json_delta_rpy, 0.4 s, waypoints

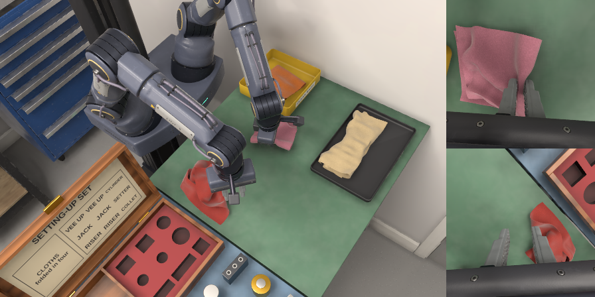R 538 -218 162, 0 0 -100, -64 -77 0, 30. L 470 43 40, -7 17 -98, 38 -91 -19, 10. Camera 889 -548 1091, -41 38 -83, 78 62 -10

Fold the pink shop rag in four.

{"right": {"position": {"x": 0.1, "y": 0.2, "z": -0.1}}, "left": {"position": {"x": -4.8, "y": 12.5, "z": 34.0}, "rotation": {"roll": 4.8, "pitch": 2.1, "yaw": -2.5}, "grip": 0.05}}
